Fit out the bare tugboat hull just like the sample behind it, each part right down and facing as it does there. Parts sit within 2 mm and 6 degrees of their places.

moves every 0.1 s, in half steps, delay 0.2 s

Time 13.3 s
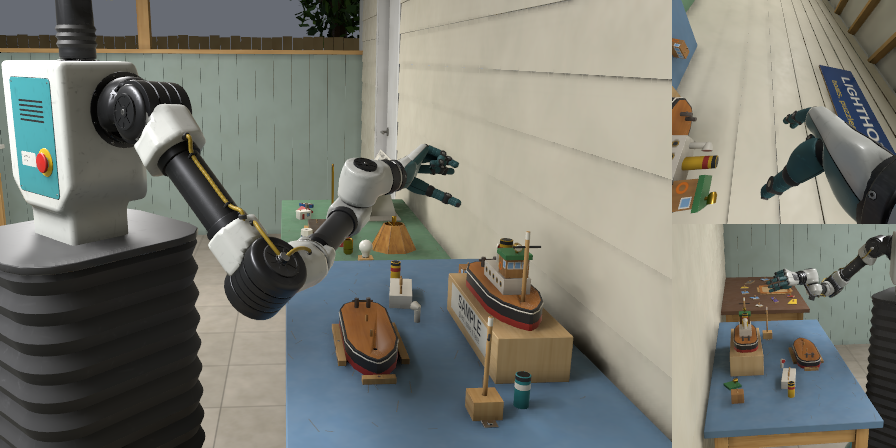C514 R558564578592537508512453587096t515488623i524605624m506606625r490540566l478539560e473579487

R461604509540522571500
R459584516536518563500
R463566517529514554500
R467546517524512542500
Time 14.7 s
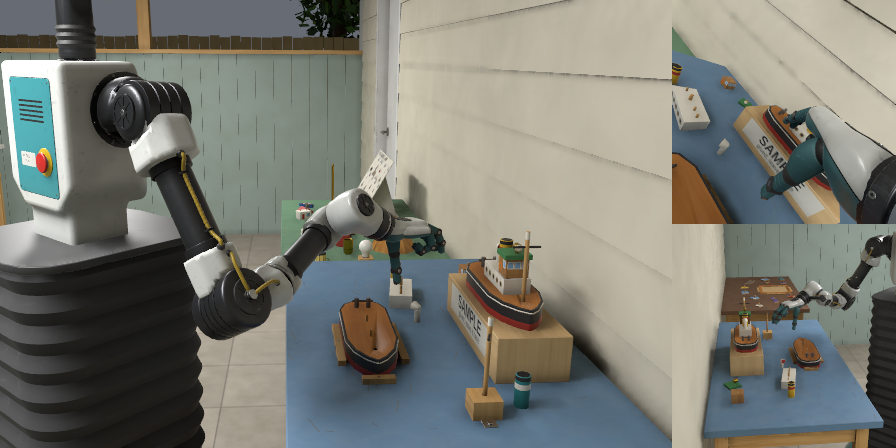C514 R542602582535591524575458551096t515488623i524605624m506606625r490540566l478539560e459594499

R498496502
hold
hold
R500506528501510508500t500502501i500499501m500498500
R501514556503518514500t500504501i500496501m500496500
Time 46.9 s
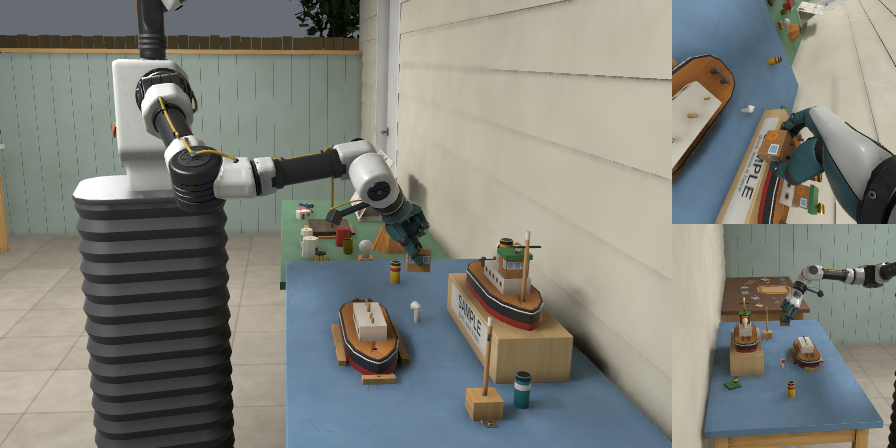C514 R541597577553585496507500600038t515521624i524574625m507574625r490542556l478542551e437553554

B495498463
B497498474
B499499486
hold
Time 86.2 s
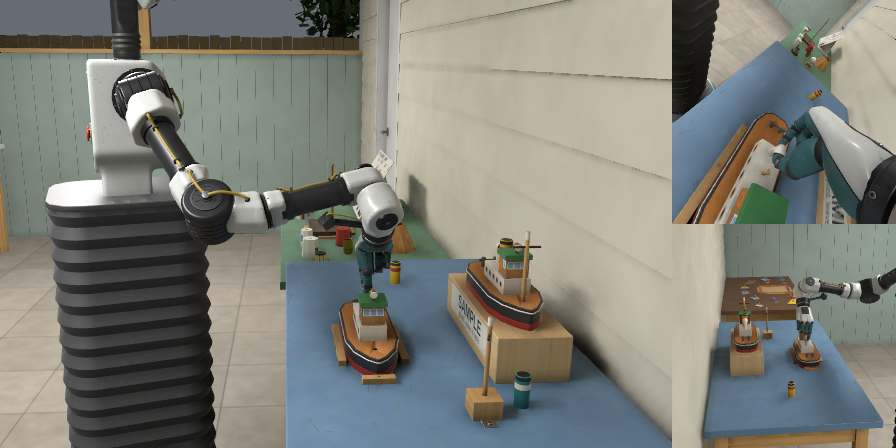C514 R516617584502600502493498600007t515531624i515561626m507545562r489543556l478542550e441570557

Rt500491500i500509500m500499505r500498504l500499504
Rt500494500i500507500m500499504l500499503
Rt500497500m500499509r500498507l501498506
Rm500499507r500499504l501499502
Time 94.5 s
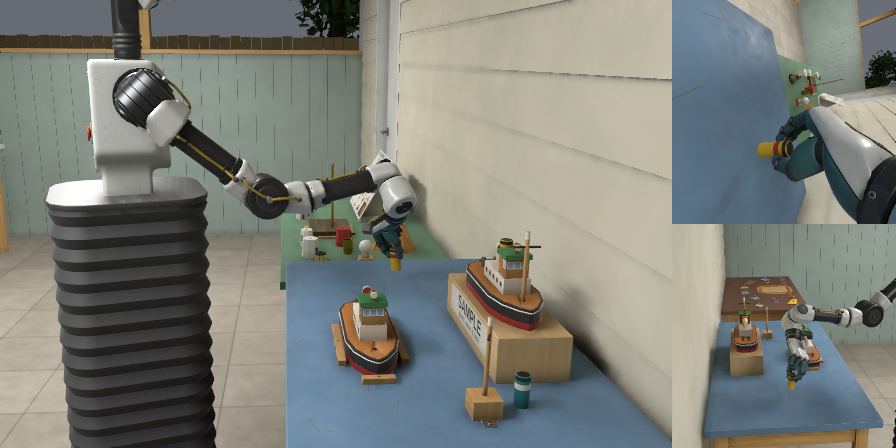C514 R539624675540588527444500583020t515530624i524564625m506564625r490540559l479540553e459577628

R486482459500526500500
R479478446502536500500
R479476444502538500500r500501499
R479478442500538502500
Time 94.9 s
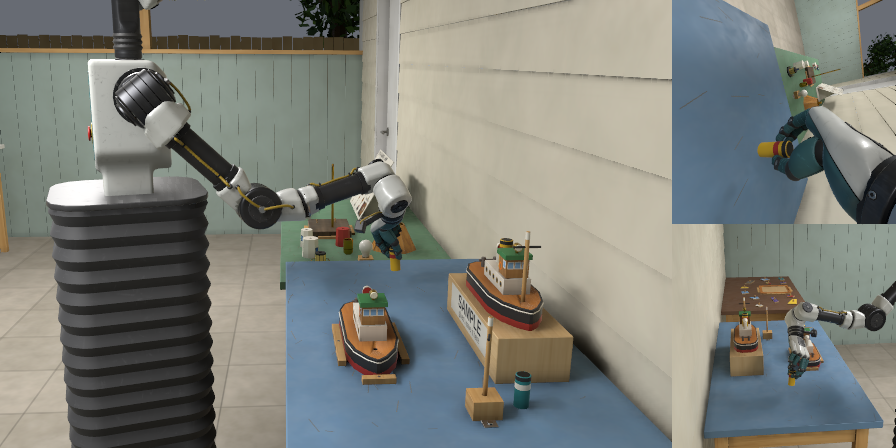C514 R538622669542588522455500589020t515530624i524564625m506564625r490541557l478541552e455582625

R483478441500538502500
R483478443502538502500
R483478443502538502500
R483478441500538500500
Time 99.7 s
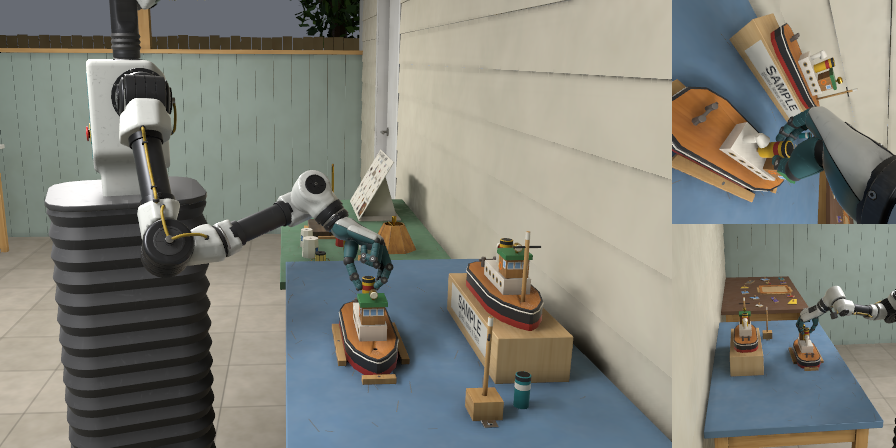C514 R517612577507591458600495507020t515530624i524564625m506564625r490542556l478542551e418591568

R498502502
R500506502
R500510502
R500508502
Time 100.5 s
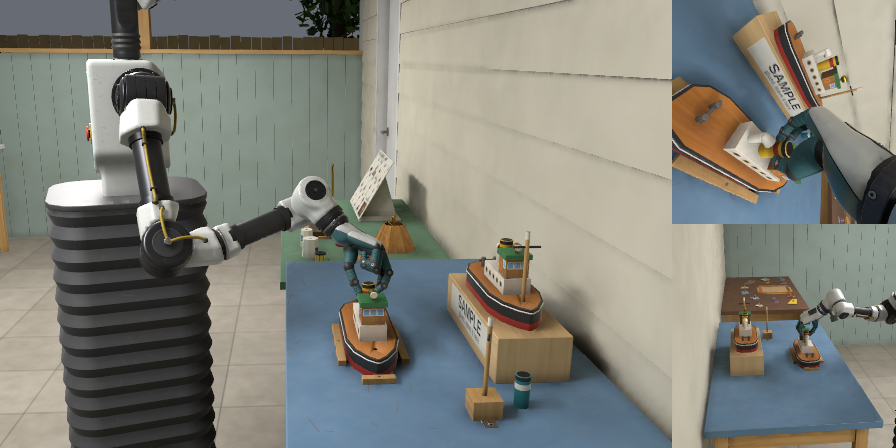C514 R517615577507591458600495507020t515530624i524564625m506564625r490542556l478542551e417592569

Rt500497500i500504500m500503500r500499500
R500500502t501495500i500505500m500505500
Rt500492500i500508500m500508500r500499502l500499501
Rt500494500i500505500m500506500r500499506l500498505
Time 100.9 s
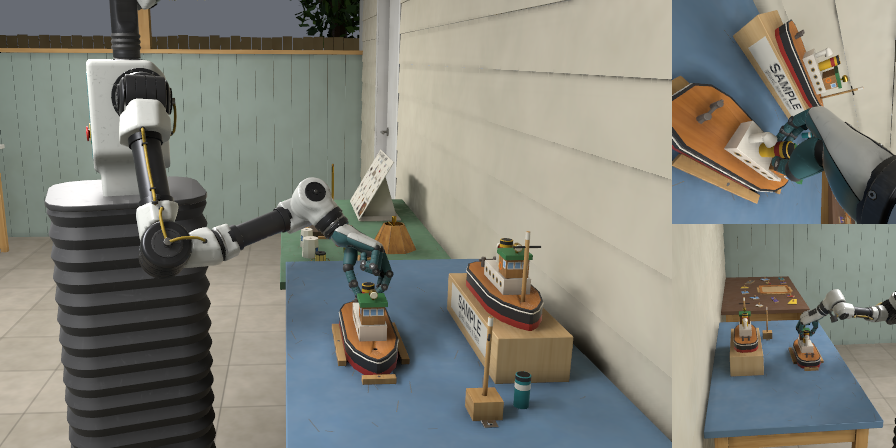C514 R517616577507591459600495507024t515528624i524567626m506566625r490542556l478542551e416592569

Rl500499504
Rl500499503
Rr500500502l500500502
Rr500500502
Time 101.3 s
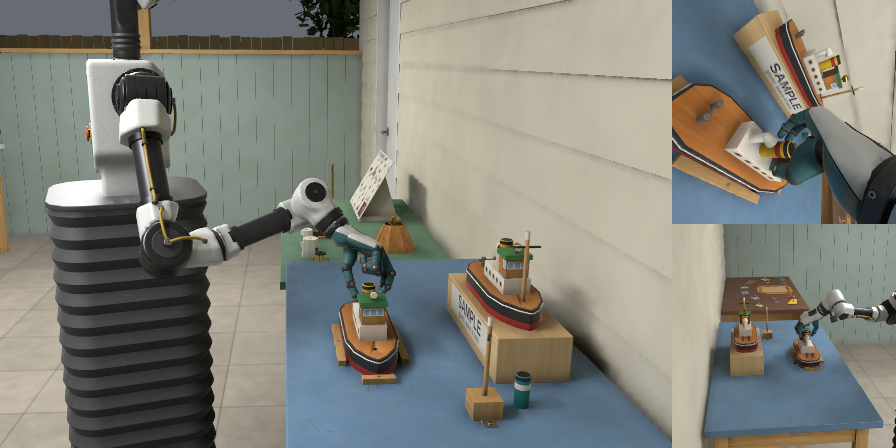C514 R517616577507591459600495507037t515521624i524573626m506573625r490540562l478540555e416592569

Rr500500502l501500502
Rr500500502
Rr500500502l501500502
hold
R500492502
R500472502
R504446502500500498500t500501500i500499500m500499500l500499501
R530430495508498495500t500505499i500497499m500497499l500499500
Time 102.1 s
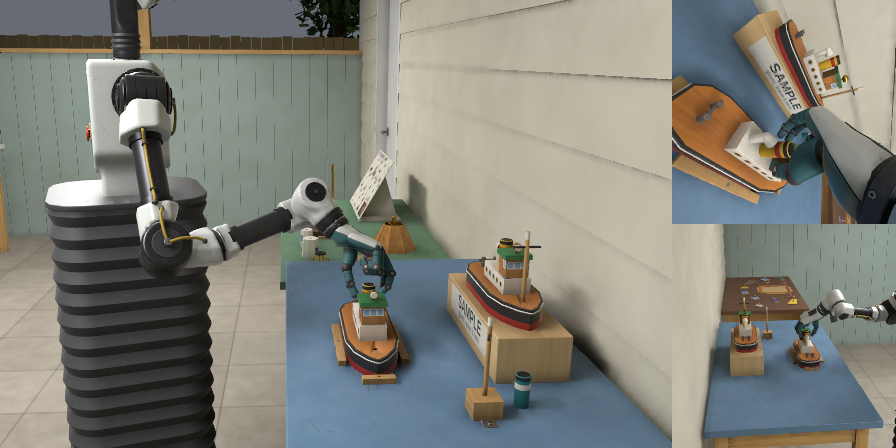C514 R517616577507591459600495507037t515521624i524573626m506573625r490540566l479540559e417592569

R559430487516498495500t500503500i500498500m500497500
R580436479521500492500t500504500i500498500m500498500
R588440478523500490500t500501500i500498500m500498500
R590442478525500488500t500503500
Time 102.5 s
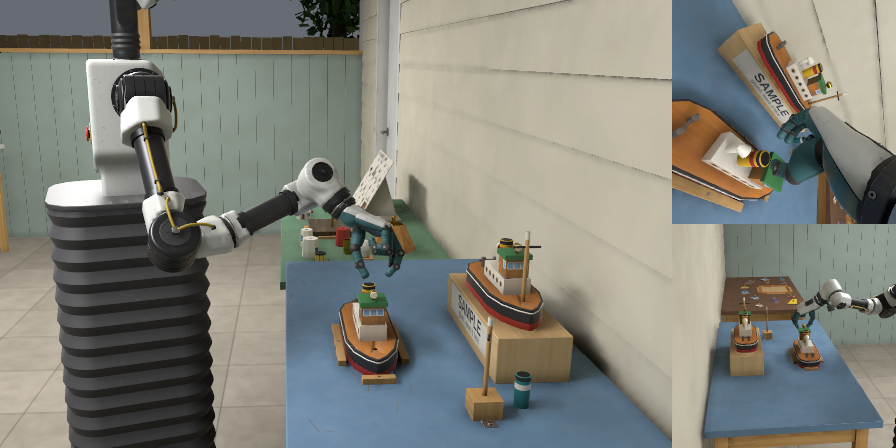C514 R523603576510593464599493507032t515524624i524570625m506571625r490540566l479539559e424585562

R587446480523500488500t500501500i500498500m500498500
R573452484519500490500t500502500
R553464489513500493500t500498500i500501500m500501500
R528478496508500495500t500503500i500498500m500498500
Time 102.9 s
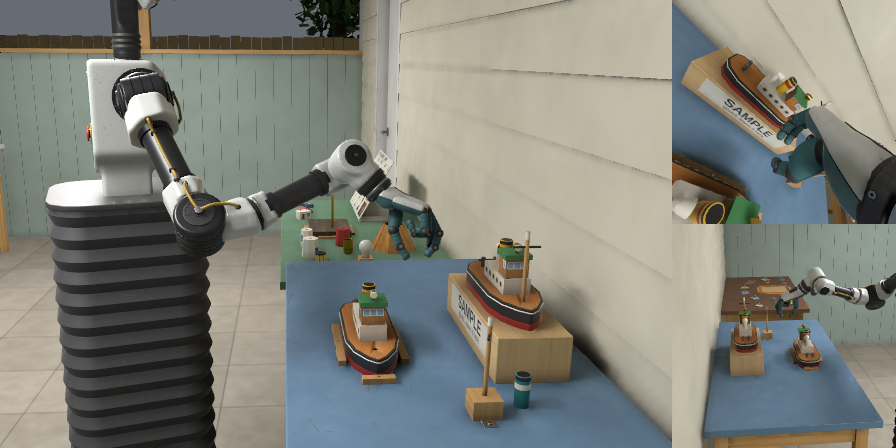C514 R542592571516597480599485505028t515526624i524569625m506569625r490540566l479539559e438576560

Rt500499500i500499500m500499500
R498496500t500504500i500497500m500497500
R496496500500500498500t500499500i500501500m500500501
Ri500501500m500501500
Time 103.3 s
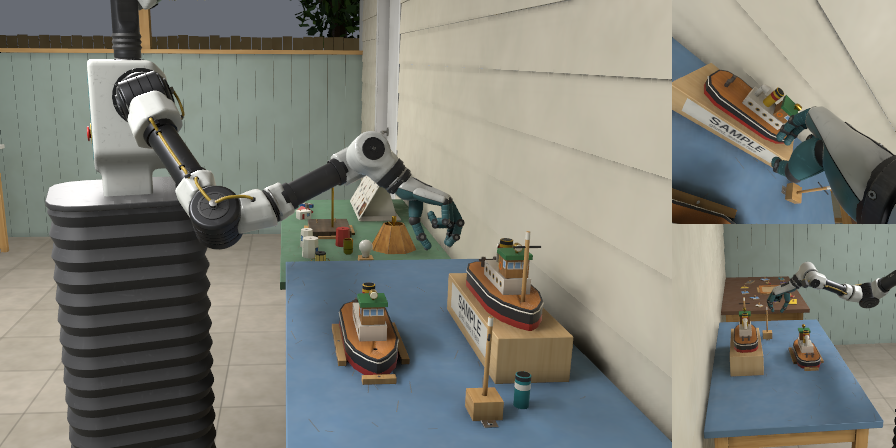C514 R550588570519597487598482504025t515527624i524567625m506568625r490540566l479539559e443574563

R498498502m500501500
B500500499
B504496490
B512489473
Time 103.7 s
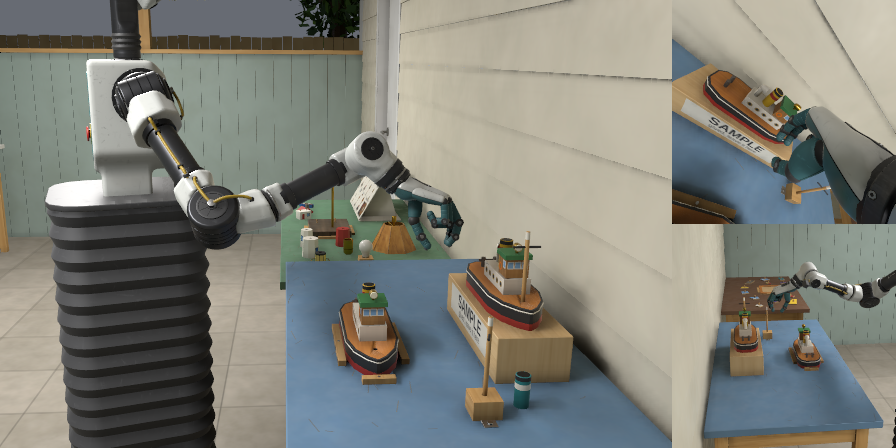C514 R550588570519597487598481504026t515527624i524568625m506568625r490540566l479539559e443574562

B519481456
B523476445
B525474441
B524475443
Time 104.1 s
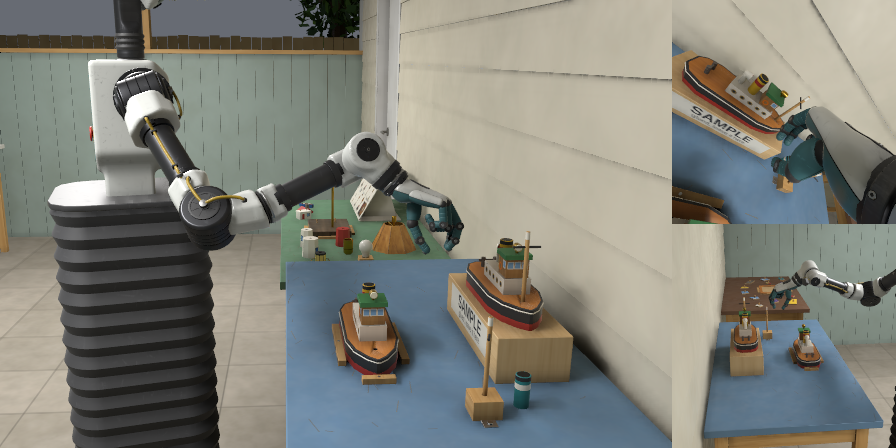C514 R548587560519597486598480499026t515526624i524568625m506568625r490540566l479539559e441574555

B519480452
B513487468
B506494486
hold
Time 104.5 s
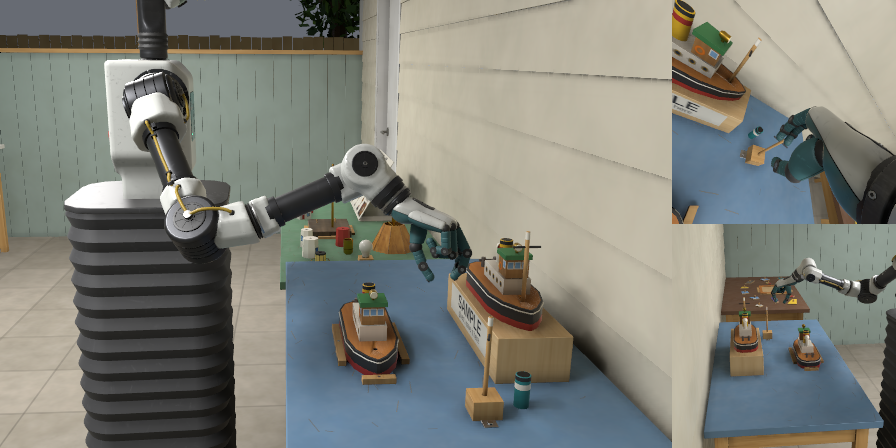C514 R544589521515597483596481480026t515526624i524568625m506568625r490540566l479539559e437574539

hold
hold
hold
hold
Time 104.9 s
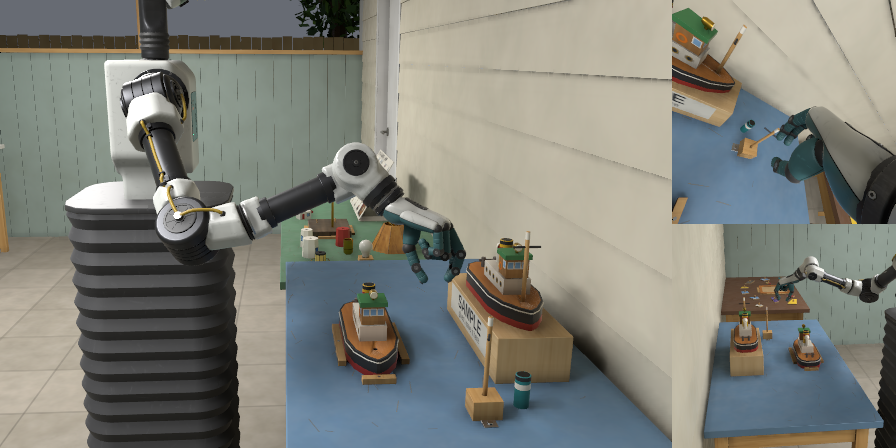C514 R541587517516597482596481478026t515526624i524568625m506568625r490540566l479539559e436574537

hold
hold
hold
hold
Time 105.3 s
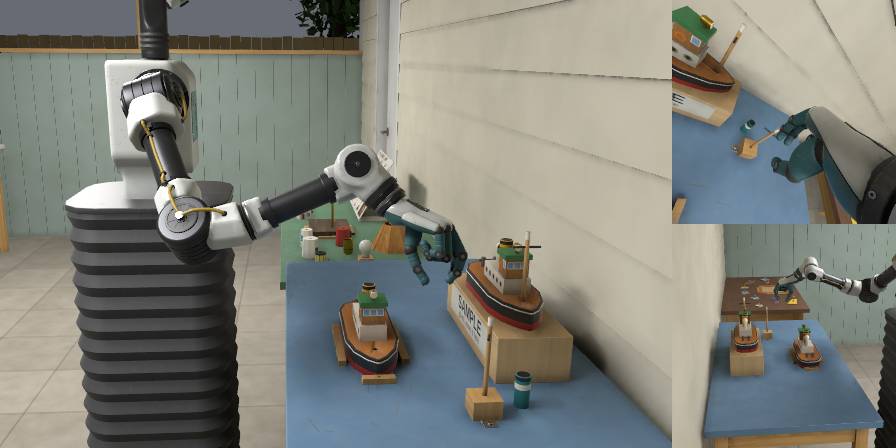C514 R542588516515597483596481478026t515526624i524568625m506568625r490540566l479539559e436574537

hold
R517500490504500496500
R536502479509502493500
R552504471513502489500
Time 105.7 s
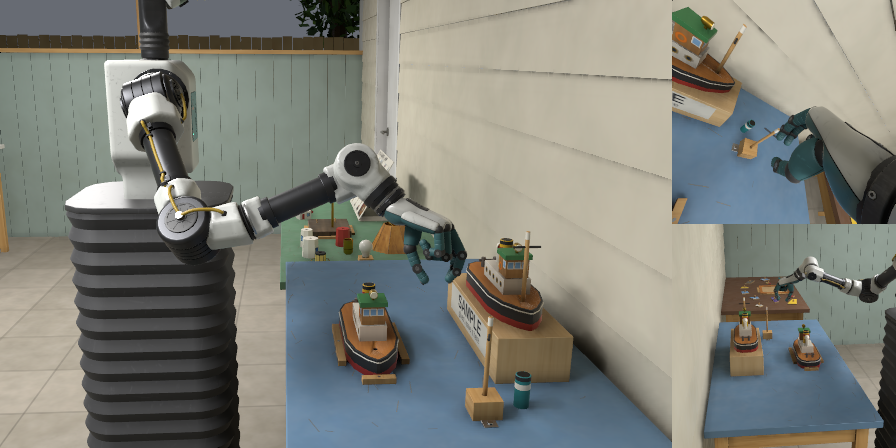C514 R542588517515597482596481478026t515526624i524568625m506568625r490540566l479539559e436574537

R559504469515502487500
R559506467515502487500
R556506469515502487500
R538516479509502491500
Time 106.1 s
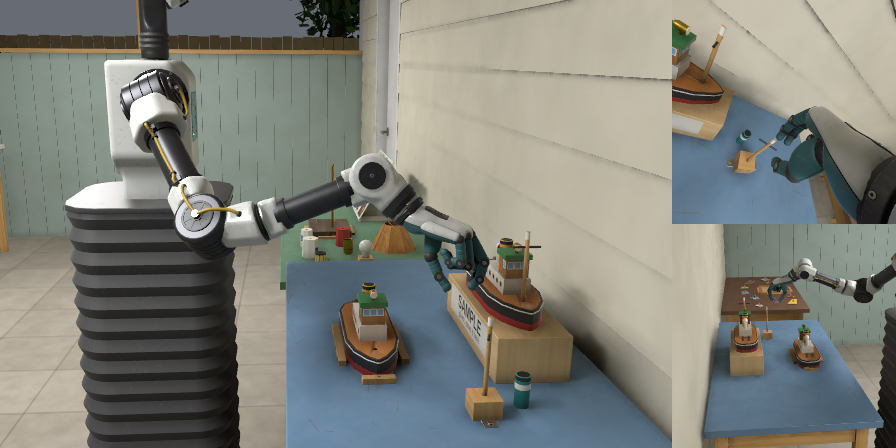C514 R552589511521597491594477475027t515526624i524568625m506568625r490540566l479539559e445572541

R519522488503502494500
R506516497
R498502500500500498500
hold
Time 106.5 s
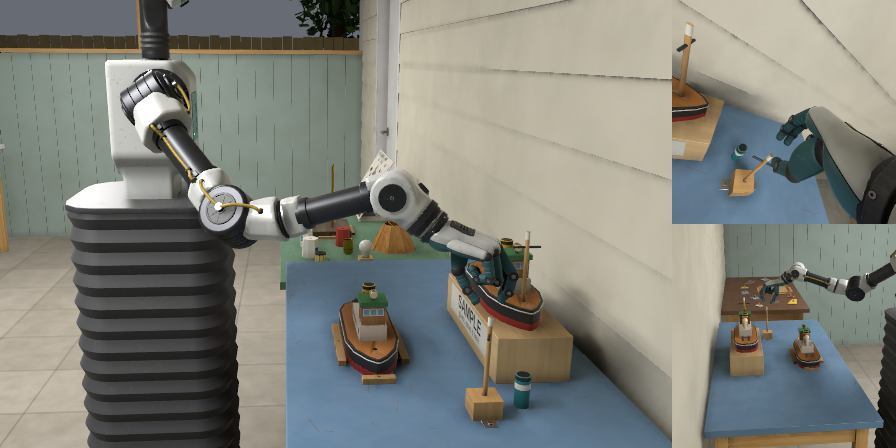C514 R562593507527596499592474472027t515526624i524568625m506568625r490540566l479539559e454569545

hold
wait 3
R496496502
hold
hold
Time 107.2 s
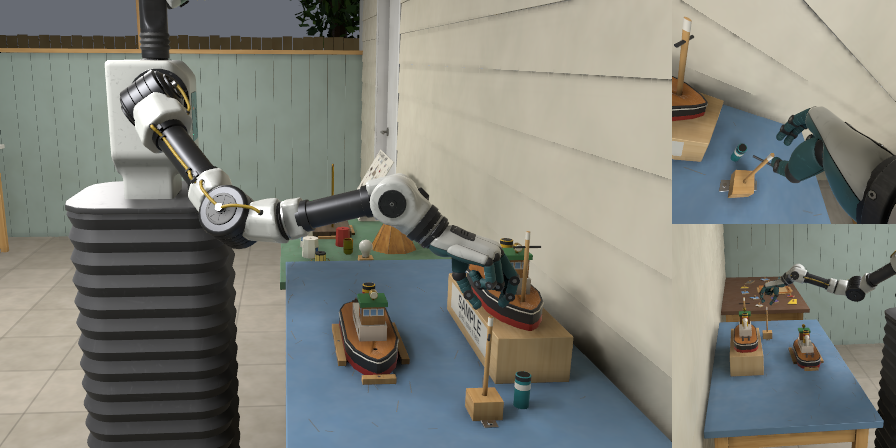C514 R562594506528596499592473472027t515526624i524568625m506568625r490540566l479539559e454569546

hold
R498516504
R498538504
R498550504
R498544502i500499500
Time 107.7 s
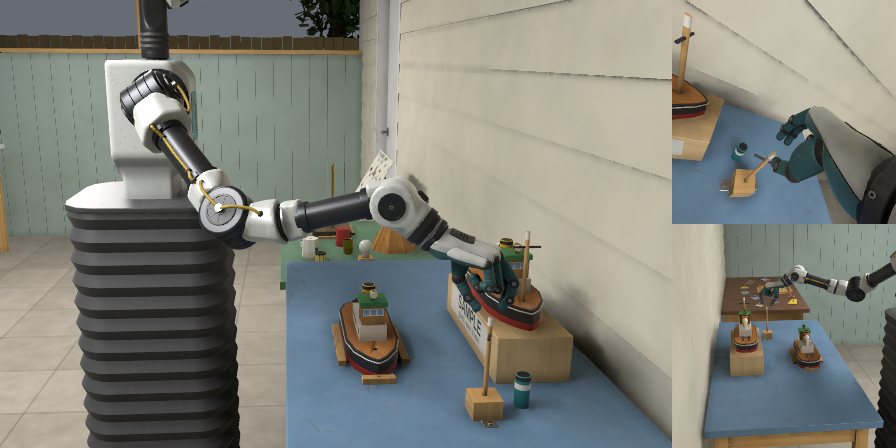C514 R562597507528596499592473472027t515526624i524568625m506568625r490540566l479539559e453570546

R496532502t500504500i500498500m500498500r500500499
R496520502t500502500i500497500m500497500r500500501
R498508504t500503500i500499500r500500499
Rt500499500m500499500r500500501l500500501
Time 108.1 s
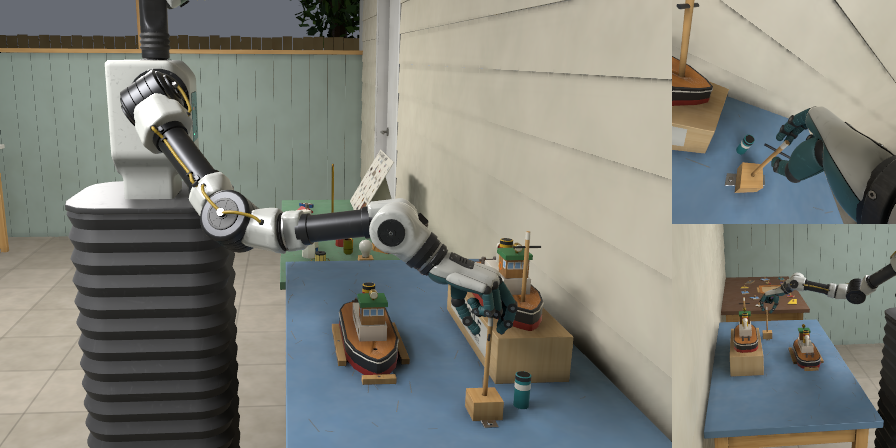C514 R562605506528596499592473472026t515527624i524567625m506567625r490540566l479539559e453572548

Rt500503499i500498499m500498499r500500499l500501500
Rt500503500i500495500m500495500r500500501
Ri500496500
Ri500497501
Rt500502500i500496500m500495500
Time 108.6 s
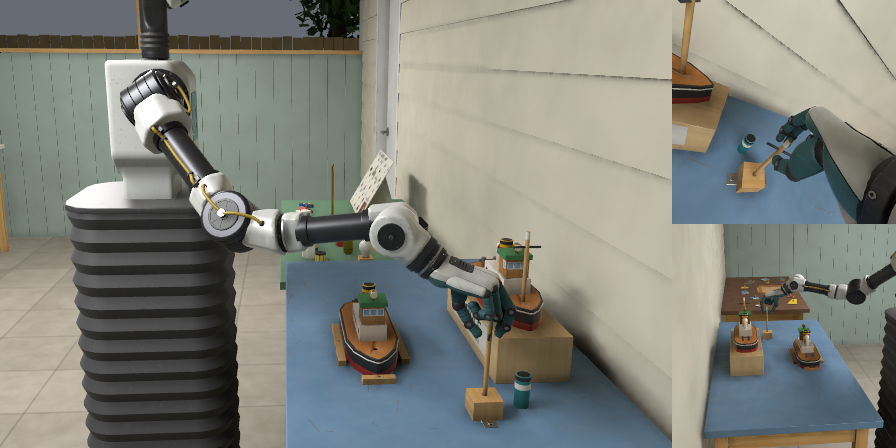C514 R562607507528596499592473472020t515530624i524565625m506564625r490540566l478539559e454572549

Rt500503500i500495500m500495500
Ri500494500m500495500
Rt500503500i500495500m500495500
Rt500503501i500495500m500495500
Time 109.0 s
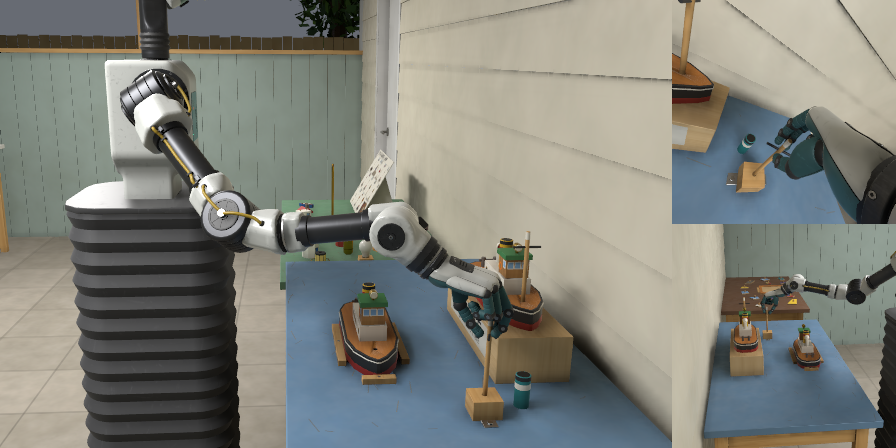C514 R562607507528596499592473472012t515532624i524560626m506559625r490540566l478540559e454572549

Rt499503501i500495500
Rt500501499i500499499m500499499
R496496502t500505498i499498499m500498498r500500498l500500499
Rr500500497l500500497
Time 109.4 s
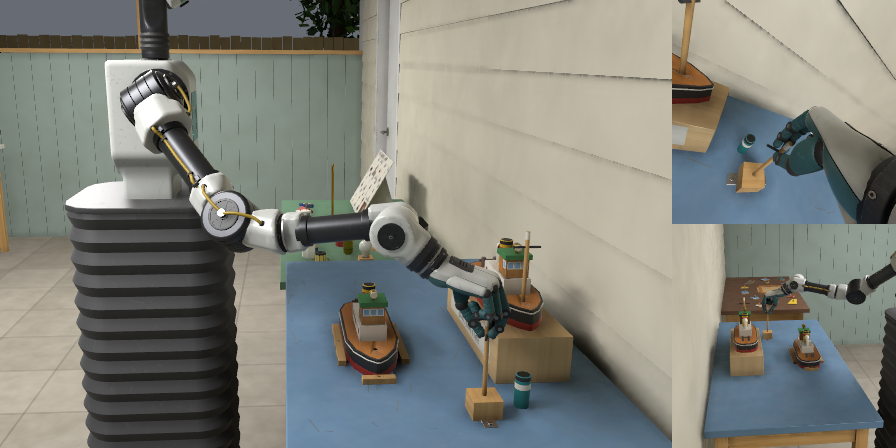C514 R562607507528596499592473472003t516535625i524553626m507553626r490540566l478540559e454572549

Rt500507498i499497499m499495498
Rr500500497
R496492502r500500497l501501498
R496480502i500498500m500496499l501501498
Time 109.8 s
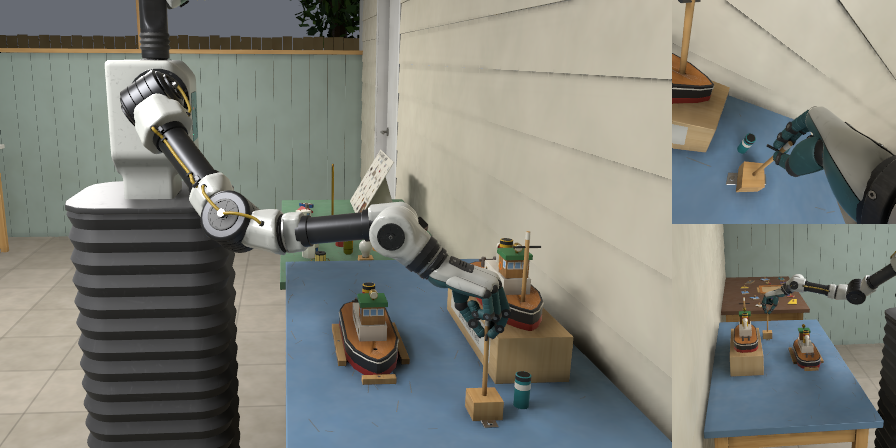C514 R562607507528596499592473472002t516536624i523552625m507553625r490540564l478540557e454572548

R498464502t500505499i500499500m500497499r500501498
R498454502
R498452502
R496456502
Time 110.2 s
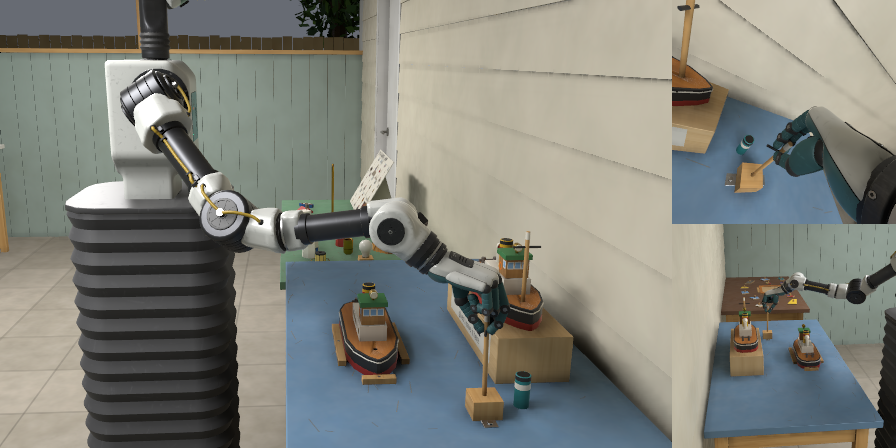C514 R562604507528596499592473472001t515536624i524552625m506553626r490540561l479540555e453572548

R496460502
R496474502
R498488502
hold
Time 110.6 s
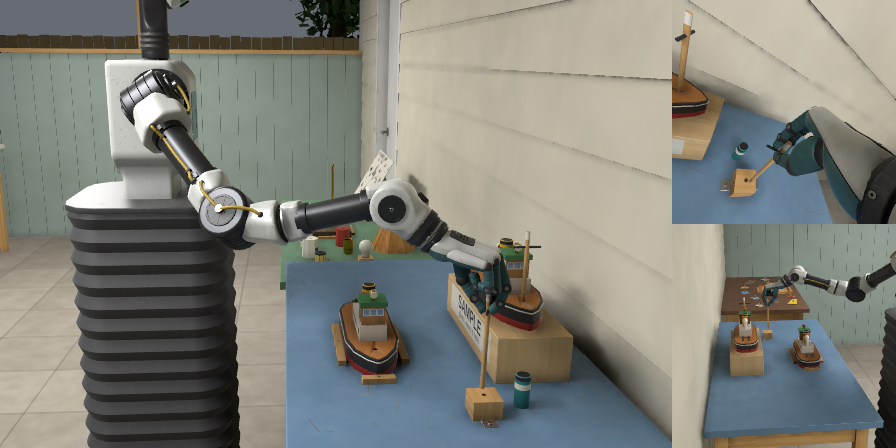C514 R562596507528596498592473472001t515536624i524552625m506553626r490541560l479541554e453570546

hold
R485494515500510498500
R472492529500520498500
R463494537500526500500
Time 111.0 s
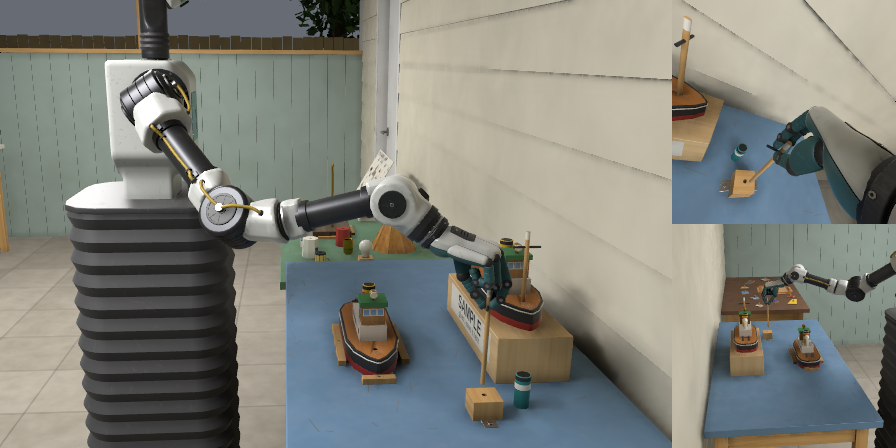C514 R562595506528596499592473472001t515536624i524552625m506553626r490541560l479541554e454570546

R463494541502530498500m500496498
R460494544502534498500t500506498
R456494546500536498500r499501499
R456494548502536500500l500500499
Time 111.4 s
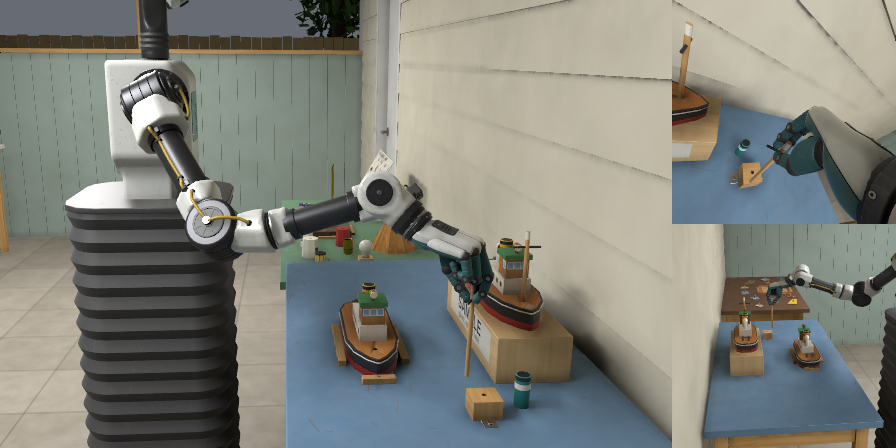C514 R556594512528596495587472459001t515536624i524552625m506553626r490541560l479541554e446577547

R456496548502536500500
R456494548502538500500
R456496548502536500500
R456496550500536500500
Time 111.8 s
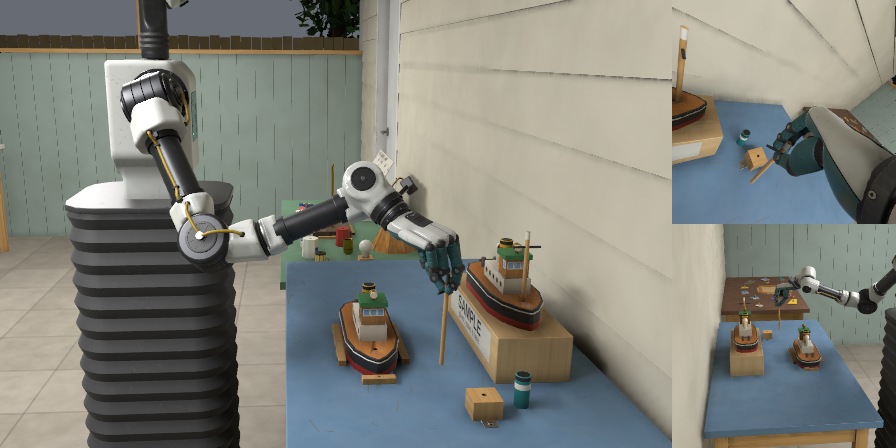C514 R547593521528595489572472437001t516536624i524552625m506553626r490542560l479541554e441585553

R454496550500538500500
R456494550500538500500
R456494548500536500500
R456496548500536500500
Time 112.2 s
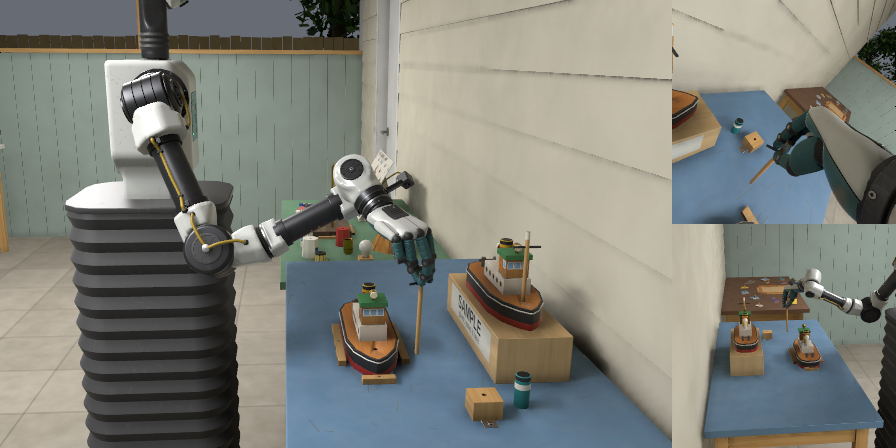C514 R537593531525595481550471418001t516536624i524552625m506553626r490542559l479541554e441592565

R456496548502538500500
R458496550502538500500
R460498548500534500500
R469514537500526502500
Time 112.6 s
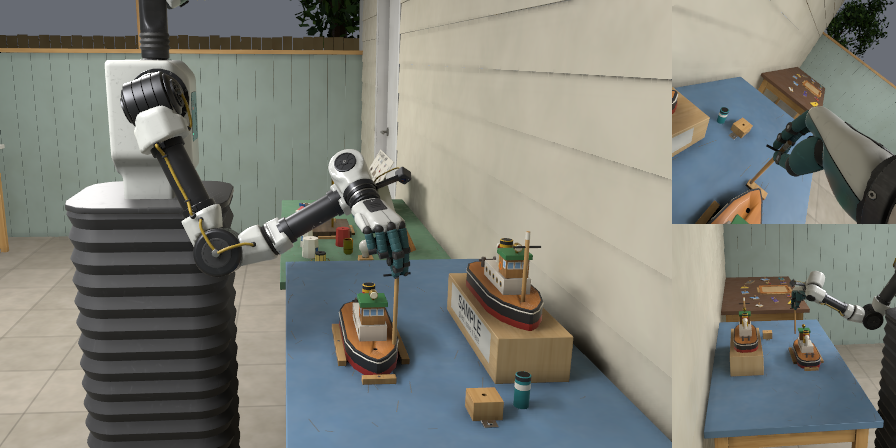C514 R528592539521595476529471409001t516536624i524552625m506553626r490542559l479541554e442595580

R480528524500518502500
R489522511
hold
hold
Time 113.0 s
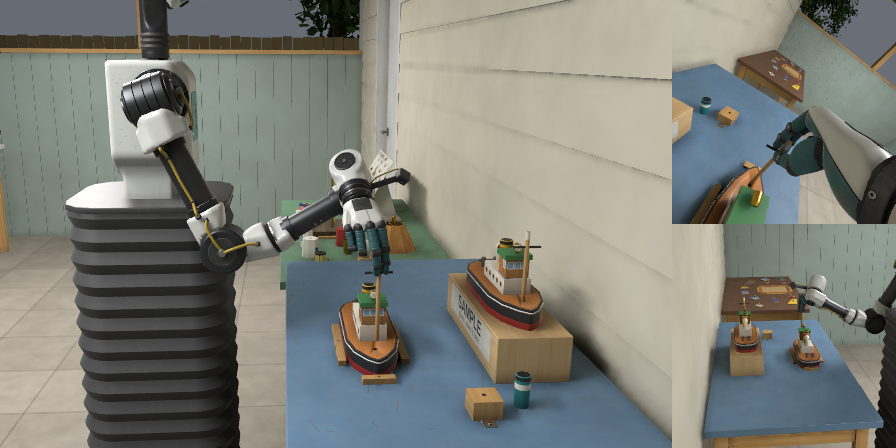C514 R520595548515595473506471404001t516536624i524552625m506553626r490542559l479541554e442597590

hold
hold
hold
R500498498
R500500496
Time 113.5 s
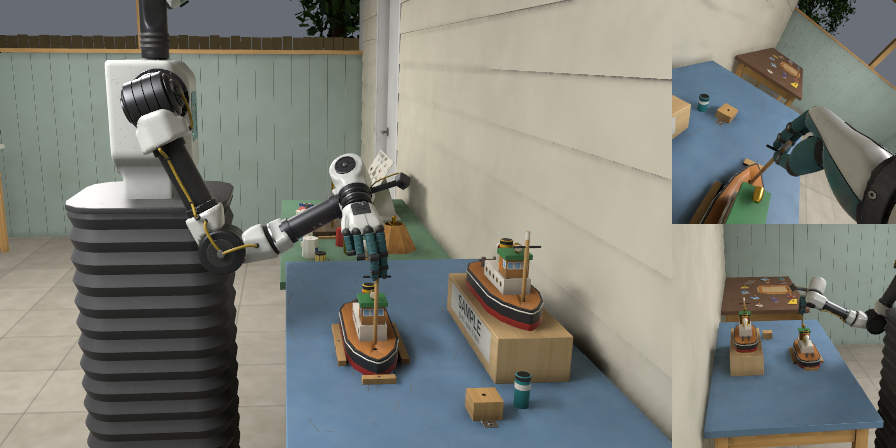C514 R520596548515595473506471404001t516536624i524552625m506553626r490542559l479541554e442597590

R500500496
hold
hold
hold
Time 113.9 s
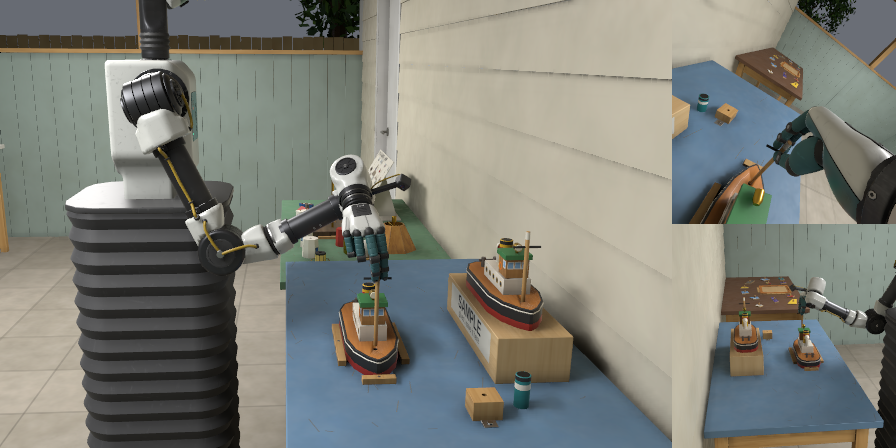C514 R520597547515595473506472404001t516536624i524552625m506553626r490542559l479541554e442597589

R498500502t499506498m499495498r500500499
R498506502
R498508502
R498506502
R498506502
R498506502
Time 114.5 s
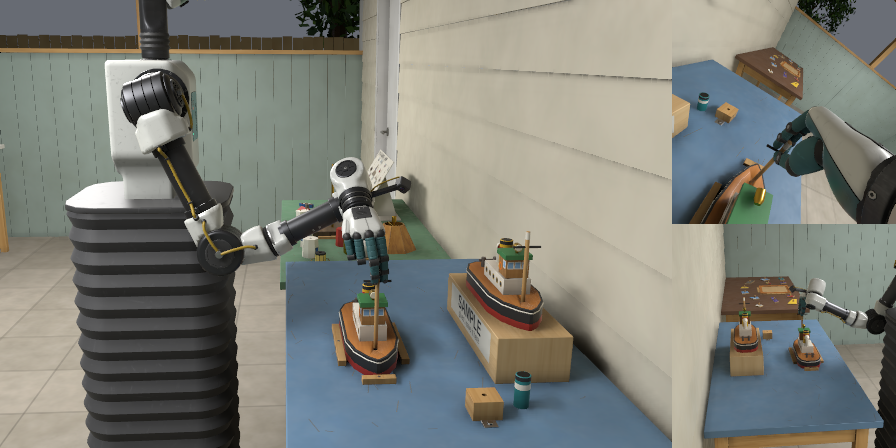C514 R520598547515595473506472404001t515536624i524552625m506552626r490542559l479541553e441598589

R498506502
hold
hold
R498498502
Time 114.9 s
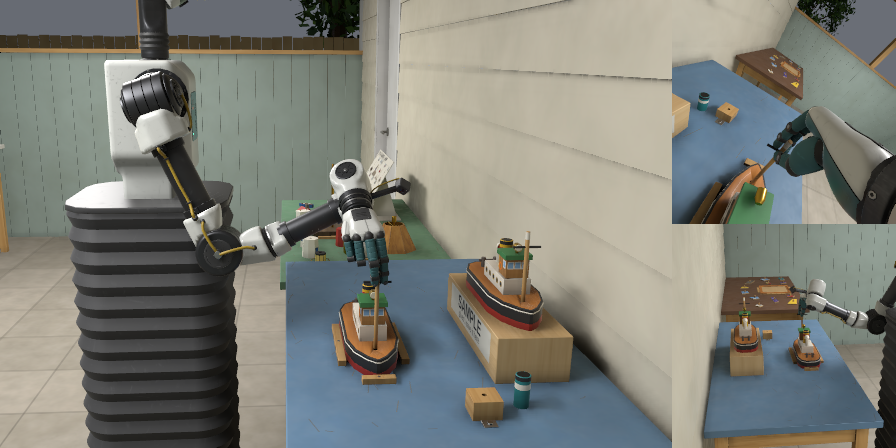C514 R520599547515595472506471404001t515537624i524553626m506552626r490542559l479541553e441598589

R498492502
R498486502
R498482502t499504499
R498486502r500500501l500500501
hold
